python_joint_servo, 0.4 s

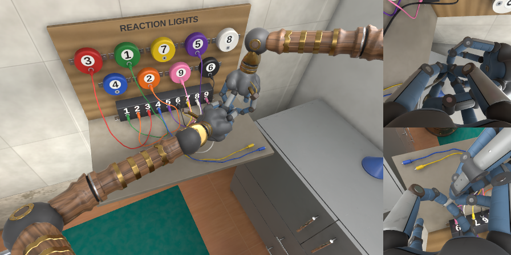R joints 42 97 -104 91 107 -74 12, 715 -216 161, -10 16 -98, 84 54 0, 7, tips 0 -13 162, 116 0 177, -1 14 161, -116 0 177. L joints 37 62 -100 112 19 -28 -90, 696 -186 174, 51 -79 -34, 73 18 66, 1, tips 0 11 179, 11 1 179, 0 -10 180, -10 1 179. Torso joints 394. Base. Camera 169 184 821, 60 -24 -77, -33 -94 4
right.servo_j([0.739, 1.696, -1.816, 1.594, 1.872, -1.287, 0.209])
right.gripper.move(0.007)
right.move_thumb(0.000, -0.013, 0.162)
right.move_index(0.116, 0.000, 0.177)
right.move_middle(-0.001, 0.014, 0.161)
right.move_ring(-0.116, 0.000, 0.177)
left.servo_j([0.646, 1.089, -1.743, 1.948, 0.340, -0.490, -1.572])
left.gripper.move(0.001)
left.move_thumb(0.000, 0.011, 0.179)
left.move_index(0.011, 0.001, 0.179)
left.move_middle(0.000, -0.010, 0.180)
left.move_ring(-0.010, 0.001, 0.179)
torso.move(0.394)
base.move(0.000, 0.000, 0.000)

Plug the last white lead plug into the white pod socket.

right.servo_j([0.739, 1.697, -1.816, 1.595, 1.873, -1.287, 0.210])
right.gripper.move(0.009)
right.move_thumb(0.000, -0.015, 0.162)
right.move_middle(-0.001, 0.015, 0.161)
right.move_ring(-0.115, 0.000, 0.177)
left.servo_j([0.644, 1.089, -1.743, 1.945, 0.340, -0.490, -1.572])
left.gripper.move(0.000)
left.move_thumb(0.000, 0.003, 0.174)
left.move_index(-0.002, 0.000, 0.172)
left.move_middle(0.000, 0.005, 0.172)
left.move_ring(0.003, 0.000, 0.172)
